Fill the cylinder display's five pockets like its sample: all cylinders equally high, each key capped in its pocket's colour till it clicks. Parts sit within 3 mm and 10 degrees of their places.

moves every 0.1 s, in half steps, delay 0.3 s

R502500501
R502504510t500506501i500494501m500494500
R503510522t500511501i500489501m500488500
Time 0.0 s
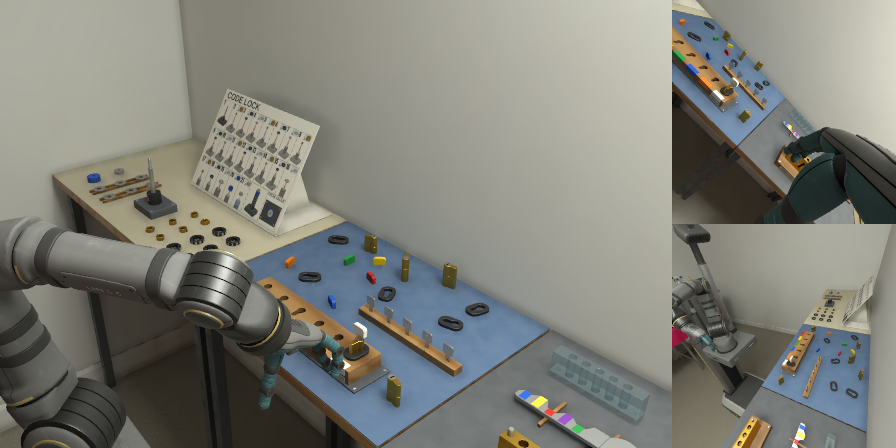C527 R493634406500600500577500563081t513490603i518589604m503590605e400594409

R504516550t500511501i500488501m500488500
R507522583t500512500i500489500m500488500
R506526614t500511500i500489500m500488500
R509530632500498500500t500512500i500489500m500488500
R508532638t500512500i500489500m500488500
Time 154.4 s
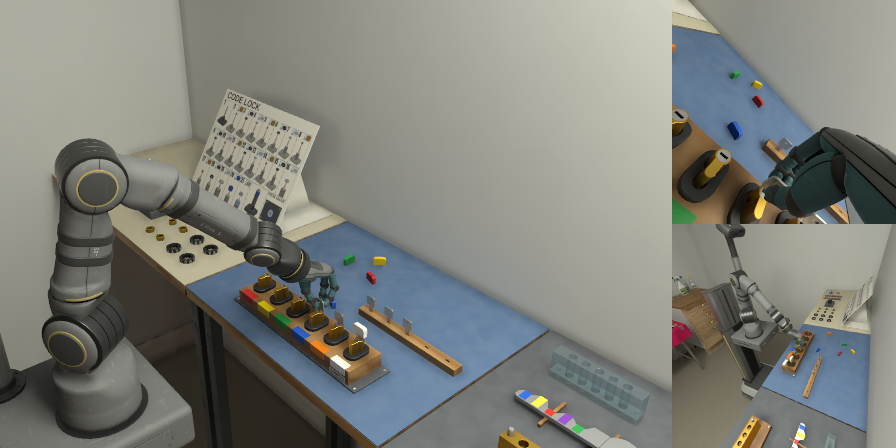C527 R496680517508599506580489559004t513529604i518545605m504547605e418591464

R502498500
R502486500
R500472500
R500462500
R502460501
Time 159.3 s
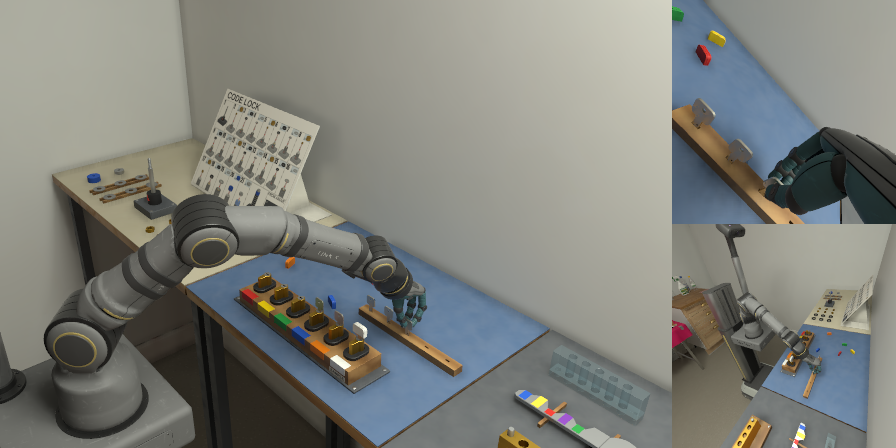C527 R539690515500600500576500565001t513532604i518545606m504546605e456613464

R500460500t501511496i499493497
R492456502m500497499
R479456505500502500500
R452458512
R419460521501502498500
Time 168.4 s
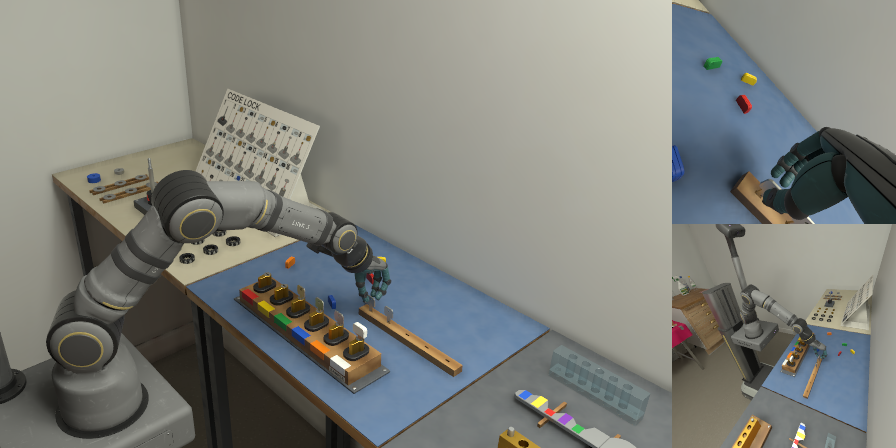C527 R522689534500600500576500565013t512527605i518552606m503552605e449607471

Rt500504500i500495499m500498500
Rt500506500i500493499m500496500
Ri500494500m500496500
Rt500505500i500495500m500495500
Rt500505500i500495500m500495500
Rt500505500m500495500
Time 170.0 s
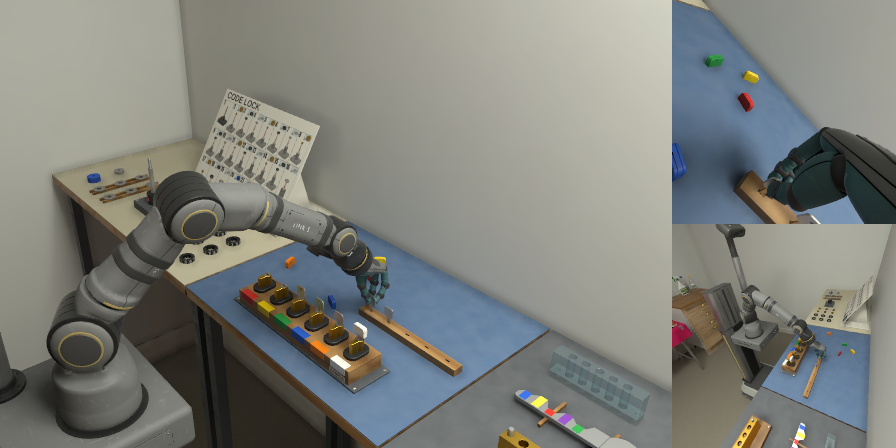C527 R522689534500600500576500565000t512534604i518544606m503546605e449607471

R475460508
R446462516
R419466523
R398468528502502500500
R388472530501504498500
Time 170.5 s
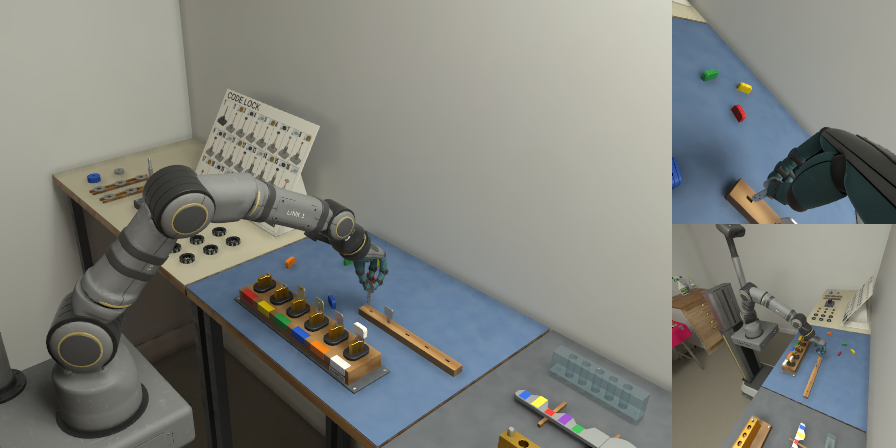C527 R520681535500600500576499565000t512534604i518544606m503546605e445604470

R384474531
R383476534502502500500
R382480532502502500500
R385484533502504500500
R396490528
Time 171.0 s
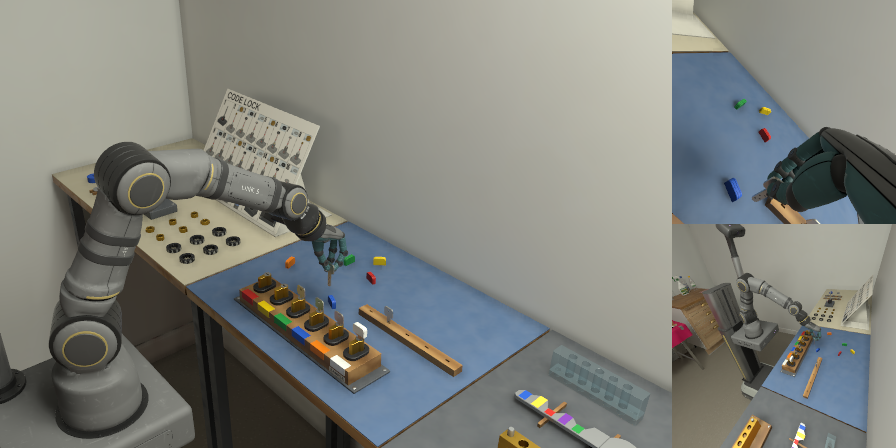C527 R498674541502600501577498564000t512534604i518544606m503546605e428595472

R413494524500502500500
R438502518
R460506512
R481506507
hold
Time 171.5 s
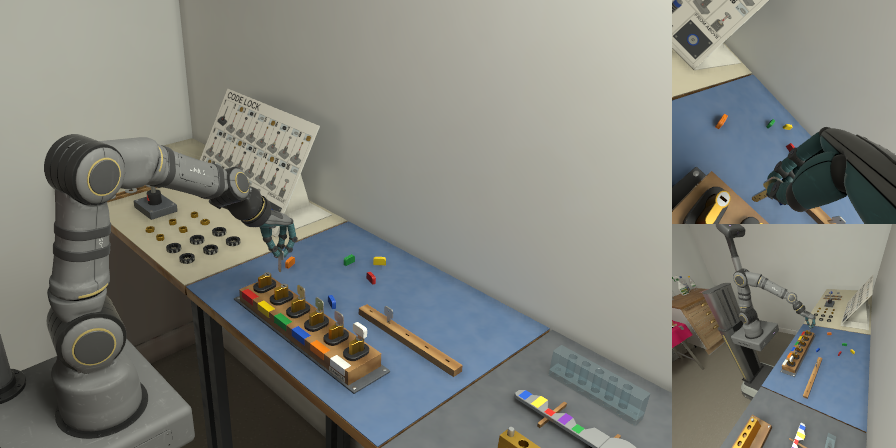C527 R473670548503600502578496562000t512534604i518544606m503546605e413591469

hold
hold
hold
hold
R504500499
hold
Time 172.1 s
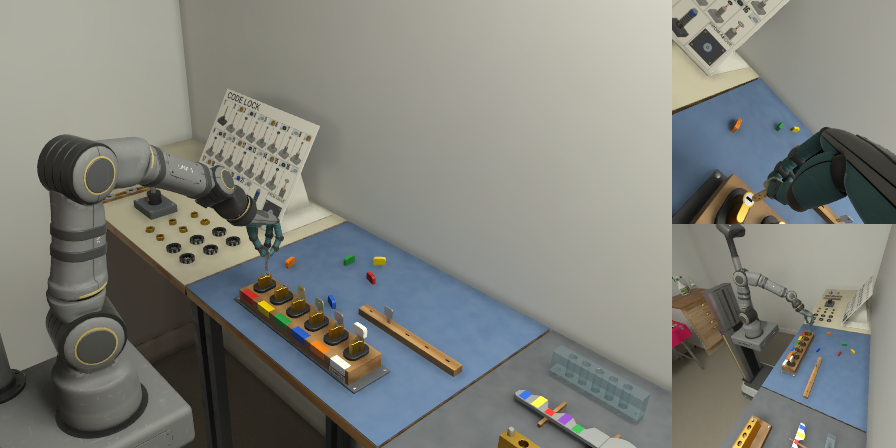C527 R467671550503600502578496562000t512534604i518544606m503546605e412591469

hold
R502498500
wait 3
R502502500503504497500
R501508498507510496500
R500512498509514496500
R500512498507510496500
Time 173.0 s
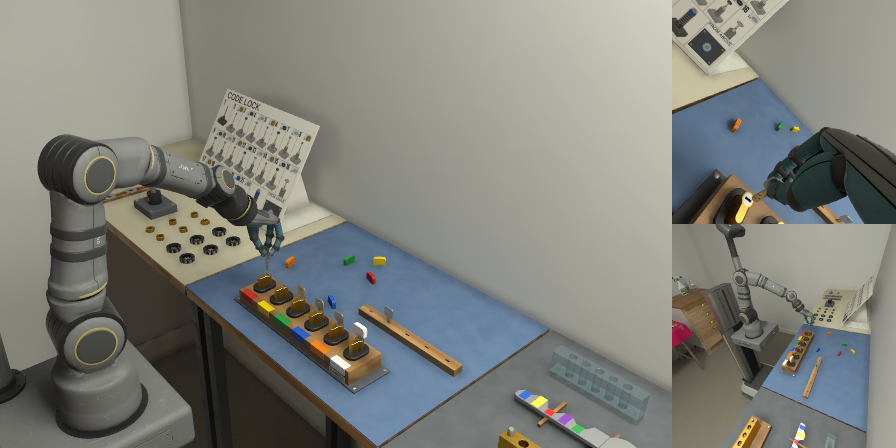C527 R468671550503600503579496562000t512534604i518544606m503546605e412591469

R500512500
R500512500t502509498i499492497m501497499
R502512500
R502510500
R502510500
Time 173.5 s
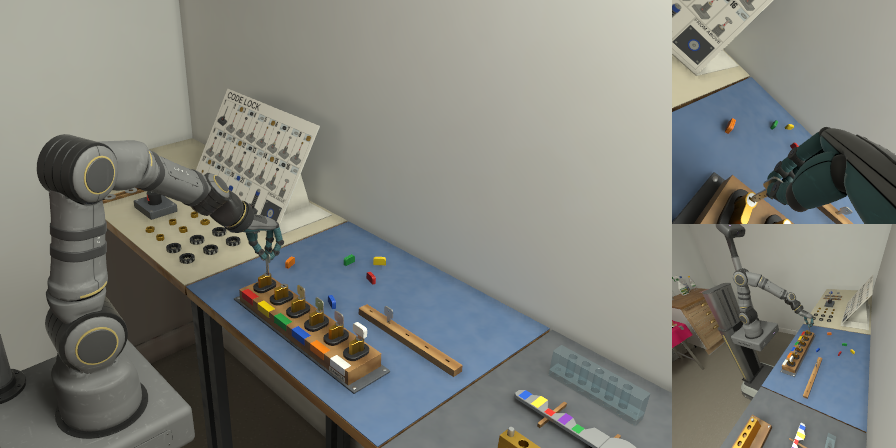C527 R467674550506600507582491556000t512534604i518544606m503546605e412591469

R502510500
R502512500
R502512500
R502512500
R502510500
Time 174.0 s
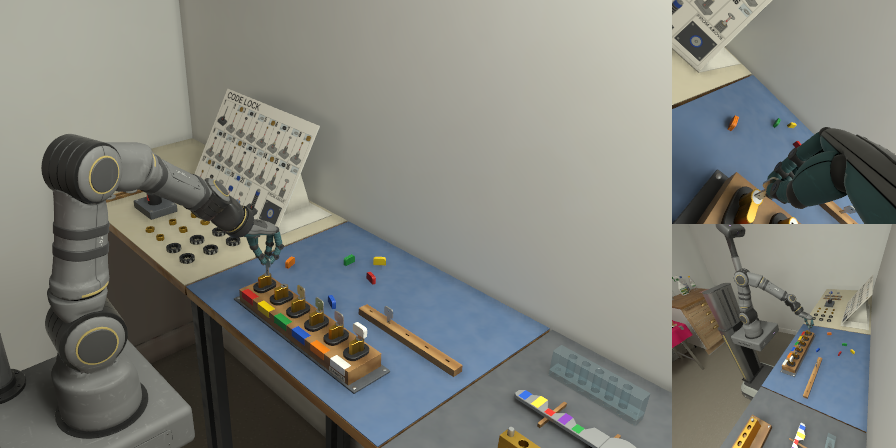C527 R467677550506600507582491556000t512534605i518543606m504546605e413591470

R502510500
R500512500
R500512500
hold
hold
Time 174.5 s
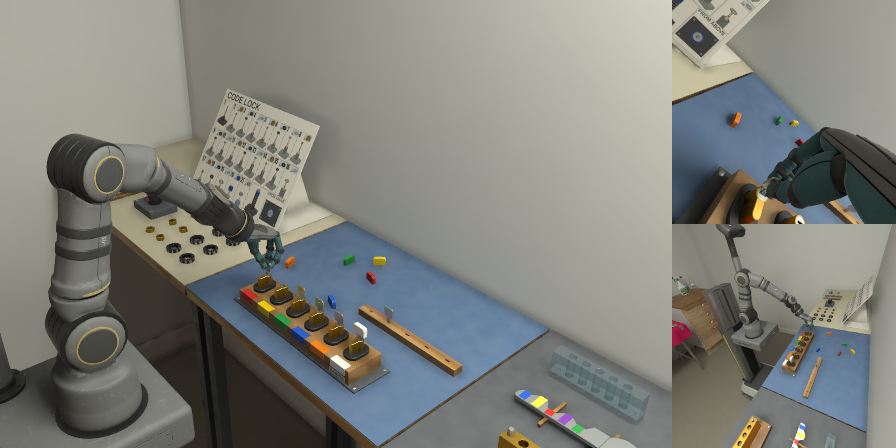C527 R467679550506600507582491556000t512534605i518543606m504546605e414592471

R502500500
hold
hold
hold
hold
hold
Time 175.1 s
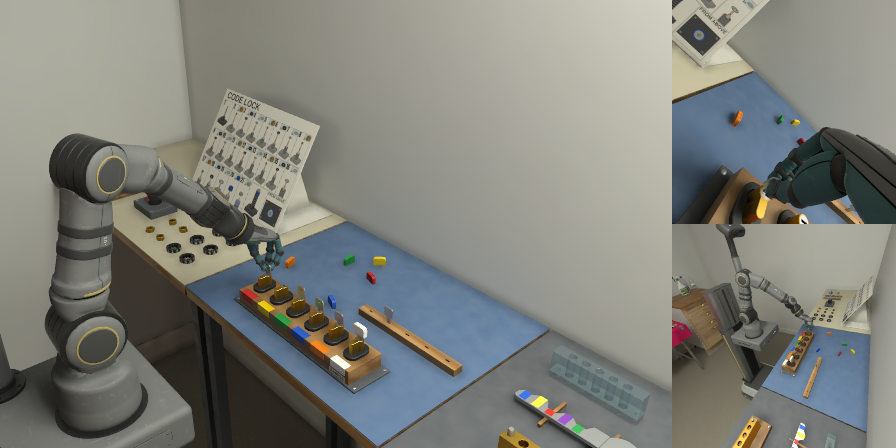C527 R467680550506600507582491556000t512534605i518543606m504546605e415592472

Rt501507498i500495498
Rt500502500i500499500m500499500
Rt500499500i500501500m500501500
Rt500499500i500501500m500502500
Rt500498500i500503500m500502500
Rt500498500i500503500m500503500
Rt500494500i500507500m500506500
Rm500505500
Rt501496499m500502500
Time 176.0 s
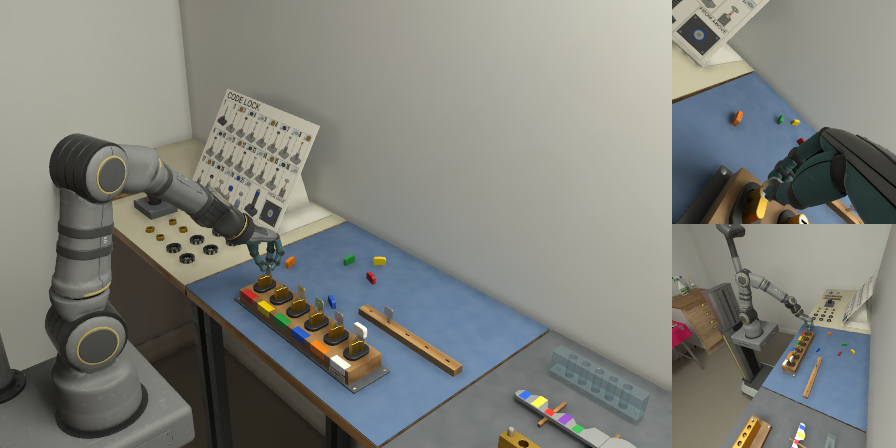C527 R467680550506600507582491556002t512532605i518545606m504548605e415592472

hold
hold
hold
R502496500
R502484500m499500500
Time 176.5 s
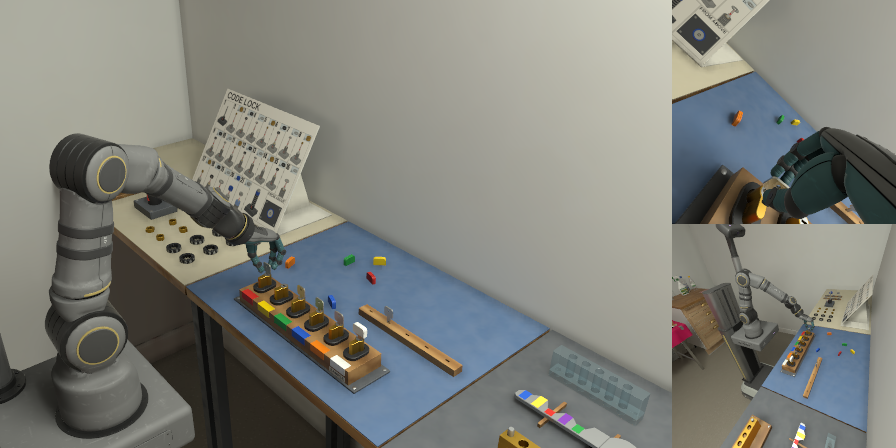C527 R467680550506600507582491556013t513526605i518552606m504552605e415592472

R502472500
R500464500
R503462497
R517470494
R537482484499498502500
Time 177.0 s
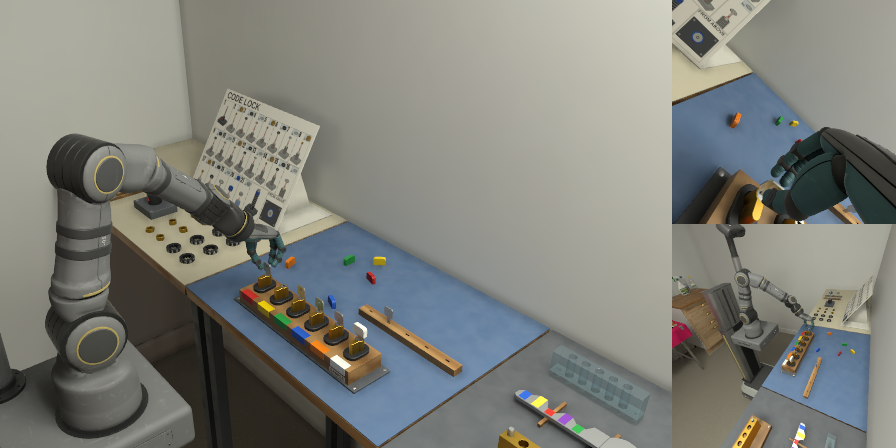C527 R467678550506600507582491556014t513526604i518552606m503552605e414591471

R570496474
R598504463497496503500
R620512453497494503500
R633518448495494503500
R639522444495494503500
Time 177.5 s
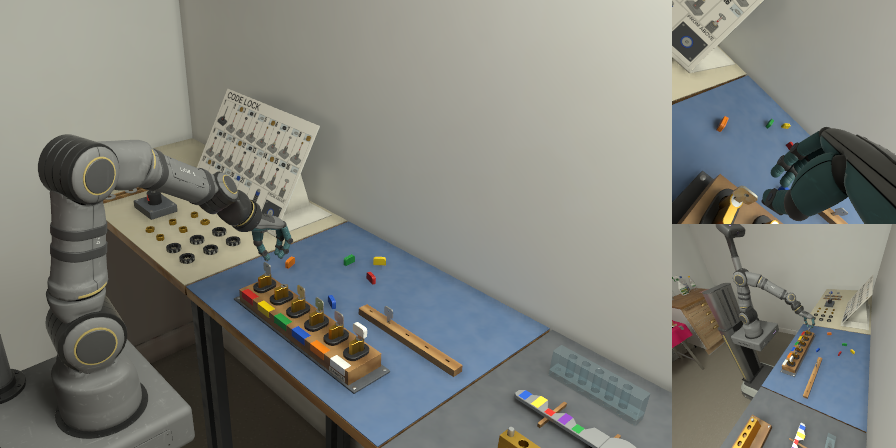C527 R473672548505600506582492557014t513526604i518552606m503552605e413591469

R641526444495494503500
R639526444497492503500
R635526445496492501500
R620526451496494501500
R601526460496496501500
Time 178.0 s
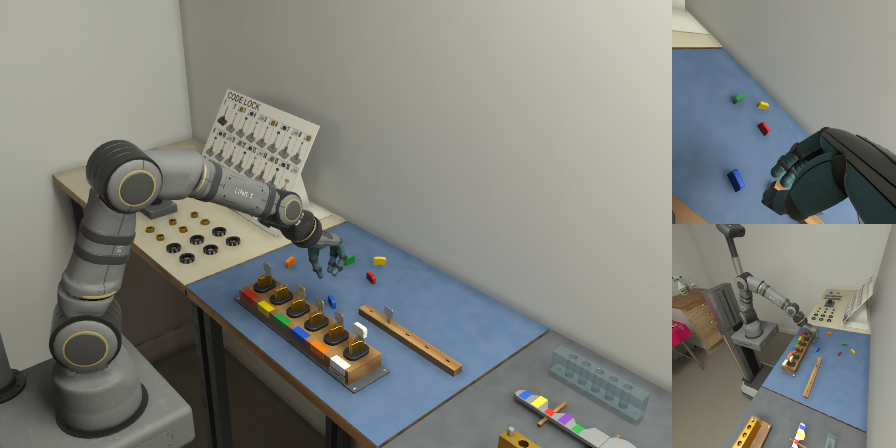C527 R502676536502600503580497560014t513526604i518552606m503552605e430595470

R571522472498496500500
R547518482
R520510491
hold
hold
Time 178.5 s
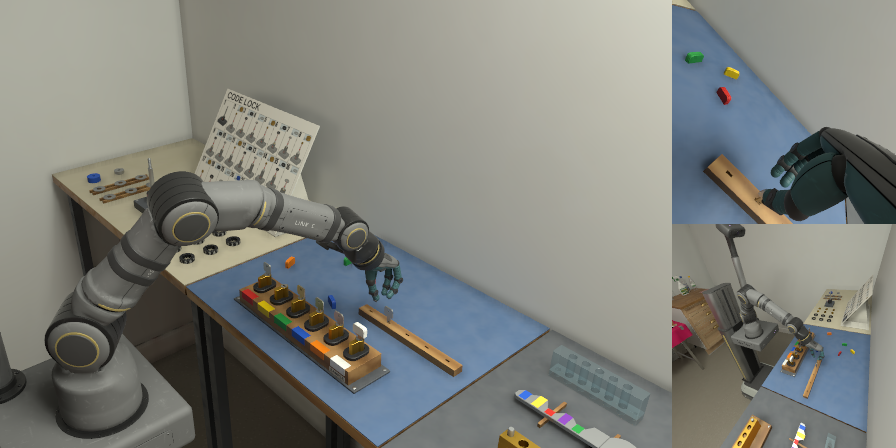C527 R528682525500600500577500564014t513526604i518552606m503552605e449606467

hold
hold
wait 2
R500498502
hold
hold
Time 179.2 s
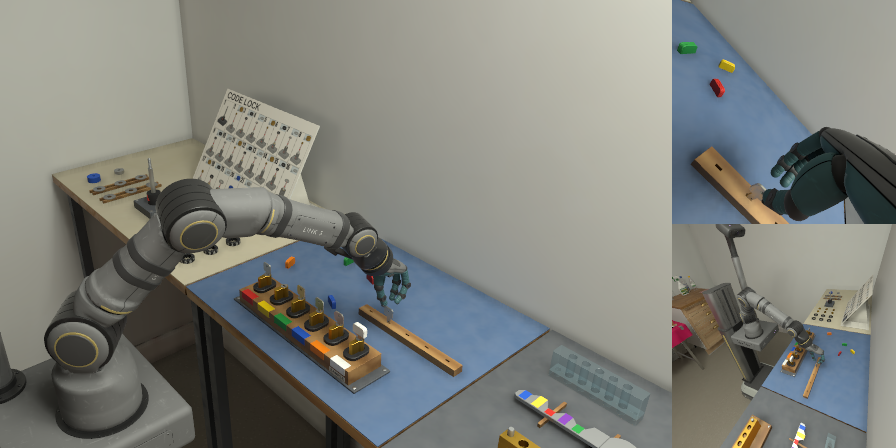C527 R531684524500600500576500565014t513526604i518552606m503552605e451608466

hold
R500508498
R498518499500498500500
R498528499
R500530500
R500526500
R500518500
hold
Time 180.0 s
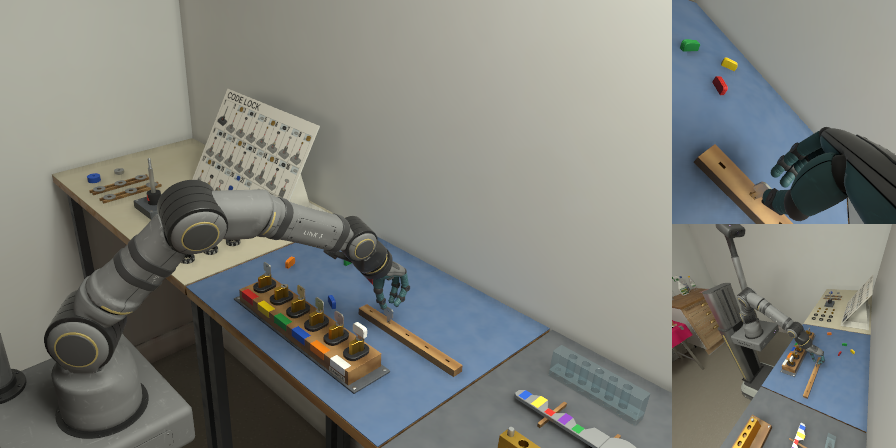C527 R531686524500600500576500565014t513526604i518552606m503552605e452609466

hold
hold
Rt500502500i500495499m500497500
Rt500504500i500493499m500495500
Rt500504500m500495500
Rt500504500i500495500m500495500
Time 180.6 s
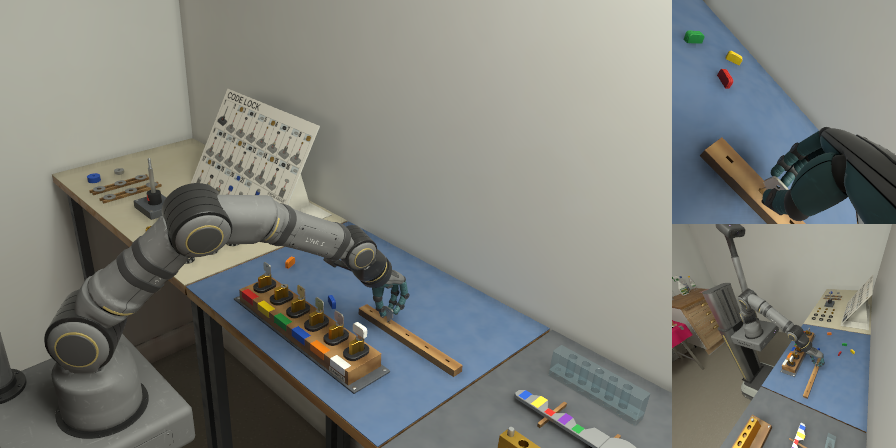C527 R530690524500600500576500565014t513526604i518552606m503552605e453610466

Rt500504500i500496500m500495500
Rt500504500i500496500m500495500
R500498500t500504500i499499500
R500488500t500503499i499497499m501499499e500500494
R500476500t500507497i499495498m501498498
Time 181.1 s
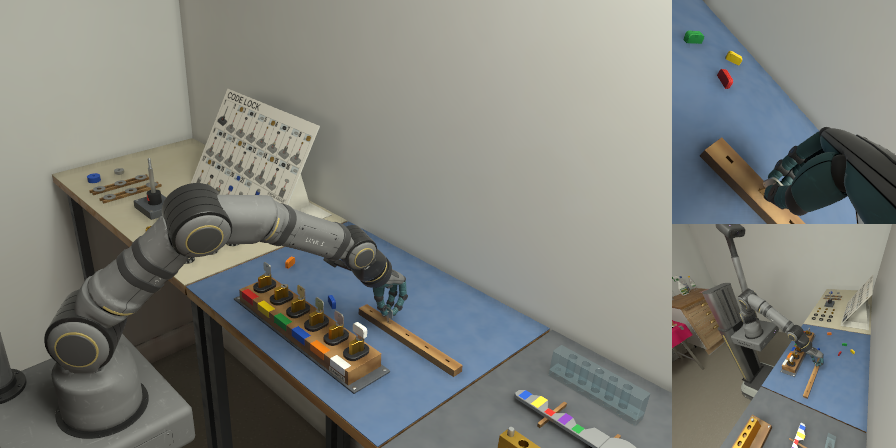C527 R530690524500600500576500565002t513531604i518545606m503545606e453610466

R502464500t501509496i499493497m501497497
R498458500m500497498
R486456503t501509497m500496499
R467456508
R432458517500502500500
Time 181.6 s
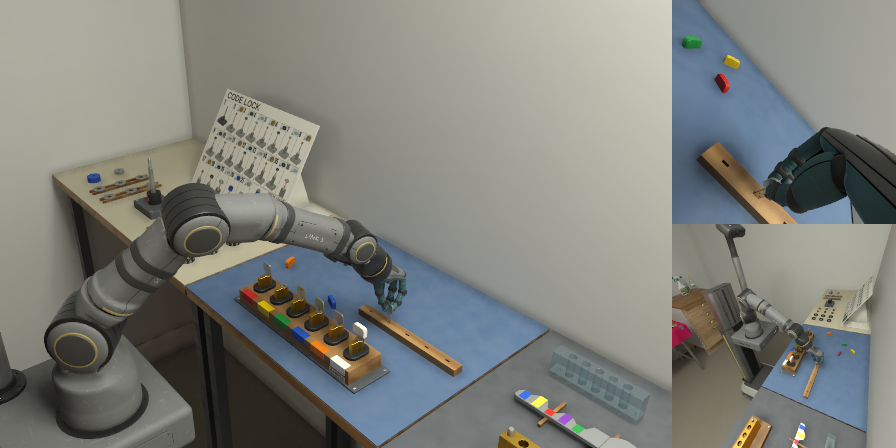C527 R531687525500600500576500565000t513532604i518543605m504544605e452609465

R401460525502502500500
R376464533501504498500
R363468537501504498500
R357472538502504500500
R358476536502502500500
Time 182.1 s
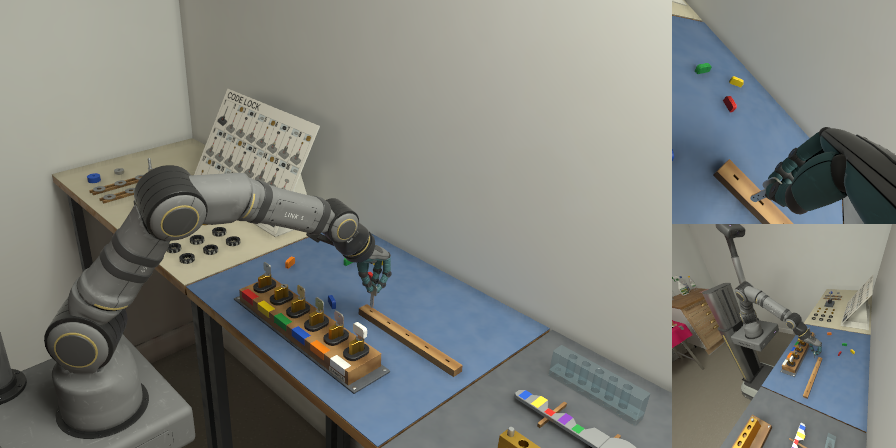C527 R520677527501600501576499565000t513532604i517543605m504543606e442601466

R372484532502502500500
R392490529
R423500522500502500500
R452506514
R477508508
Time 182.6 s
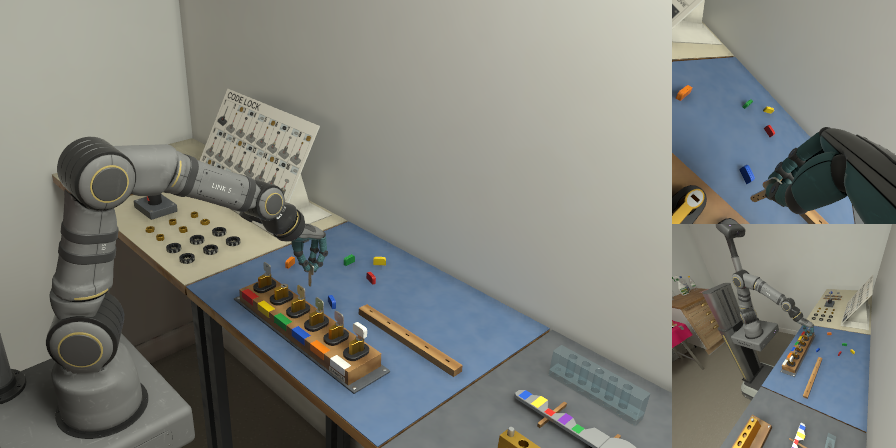C527 R488671536503600502578496563000t513532604i517543605m504543606e417591467

R493502504500500502500
hold
R502500500
hold
hold
